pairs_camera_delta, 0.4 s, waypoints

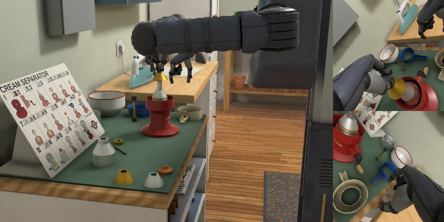R 59 -132 1783, 0 96 28, -98 6 -21, 37, tips 15 11 125, 15 83 126, 7 43 74, -10 40 66, -21 39 60. L -32 -146 1542, -8 93 37, 61 34 -72, 0, tips 15 -39 124, 23 -52 125, 6 -53 125, -10 -43 56, -22 -41 51. Base. Camera 517, 0 -96 -27

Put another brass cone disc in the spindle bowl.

R: position x=+0 y=+0 z=+0 grip=-1 thumb thumb_x=+0 thumb_y=+0 thumb_z=+0 index index_x=+0 index_y=+0 index_z=+0 middle middle_x=+0 middle_y=+0 middle_z=-1 ring ring_x=+0 ring_y=+0 ring_z=+0 little little_x=+0 little_y=+0 little_z=+0 | L: position x=-1 y=-1 z=+0 grip=+5 thumb thumb_x=+0 thumb_y=+4 thumb_z=+0 index index_x=+0 index_y=-4 index_z=+0 middle middle_x=+0 middle_y=-4 middle_z=+0 ring ring_x=+0 ring_y=+1 ring_z=+0 little little_x=+0 little_y=+0 little_z=+0 | base forward=+0 left=+0 turn_left=+0.0
